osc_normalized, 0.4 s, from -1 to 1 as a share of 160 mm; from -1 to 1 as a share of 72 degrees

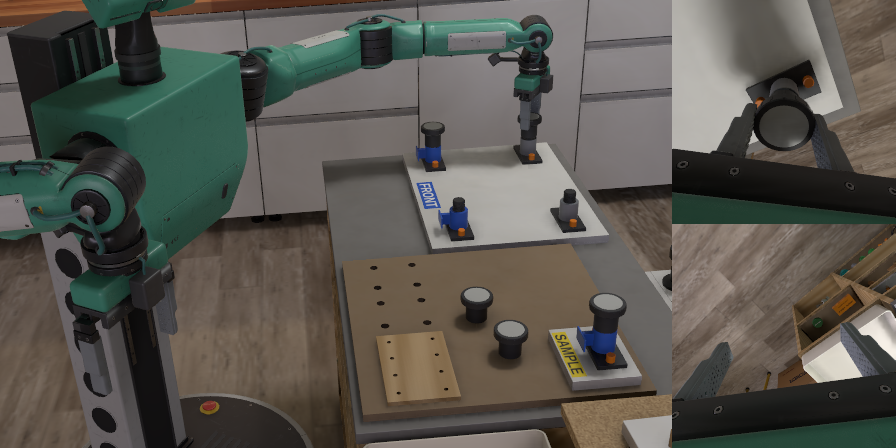R 424 -510 331, 0 0 -100, 0 100 0, 110. L 497 819 112, 0 0 -100, 7 100 0, 54. Base. Camera 1037 -1128 942, -42 77 -48, 89 46 -5

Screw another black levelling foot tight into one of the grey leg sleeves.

[0.000, 0.000, 0.000, 0.000, 0.000, 0.000, -1.00, -0.004, 0.001, -0.001, 0.000, -0.002, -0.624, 0.20, 0.000, 0.000, 0.000]
